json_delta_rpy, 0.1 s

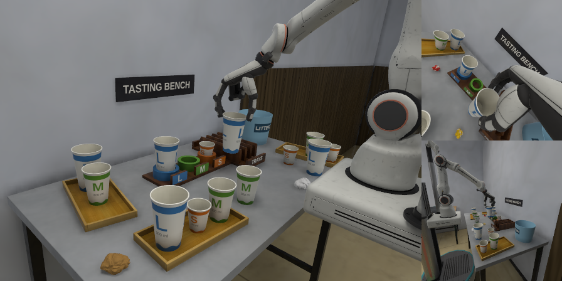R 544 2 1044, -1 -1 -100, 96 26 -1, 83, tips 21 12 177, 34 117 178, 9 116 178, -14 58 86, -30 57 78. Base. Camera -41 828 1271, 61 -73 -31, -75 -65 7

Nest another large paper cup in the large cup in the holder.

{"arm": {"position": {"x": 12.8, "y": 17.1, "z": 8.3}, "rotation": {"roll": -0.2, "pitch": -0.1, "yaw": 0.9}, "grip": 0.49}}
